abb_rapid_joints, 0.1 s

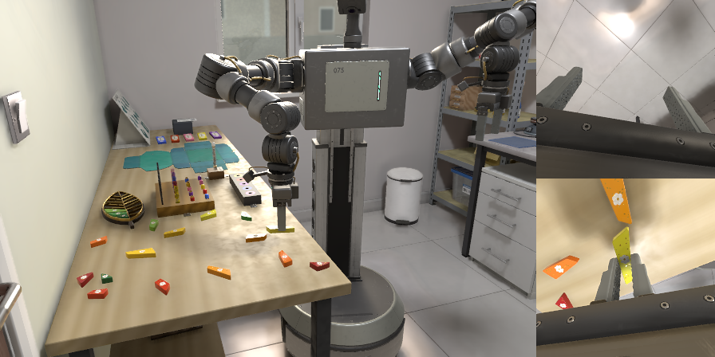R joints 98 34 -118 95 -66 5 61, 544 -291 48, 0 0 -100, -100 2 0, 16. L joints 140 49 -129 136 -69 22 -149, 384 332 237, 0 0 -100, -66 75 0, 110. Torso joints 707. Base. Camera 1510 -354 515, -94 3 -33, 4 100 -3
T_ROB_R: MoveAbsJ [98.4,34.4,-118.3,94.7,-66.0,5.0,60.6], vmax, fine, tool0;
T_ROB_R: g_MoveTo 15.8;
T_ROB_L: MoveAbsJ [139.9,48.7,-129.3,135.7,-68.6,22.2,-148.7], vmax, fine, tool0;
T_ROB_L: g_MoveTo 110.0;
Set_torso [706.5];
Set_base [0.0,0.0,0.0];

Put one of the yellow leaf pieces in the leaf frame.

T_ROB_R: MoveAbsJ [99.6,41.6,-117.0,95.3,-69.0,5.2,70.7], vmax, fine, tool0;
T_ROB_R: g_MoveTo 0.0;
T_ROB_L: MoveAbsJ [139.9,48.7,-129.3,135.7,-68.6,22.2,-148.8], vmax, fine, tool0;
Set_base [-0.1,0.0,0.0];
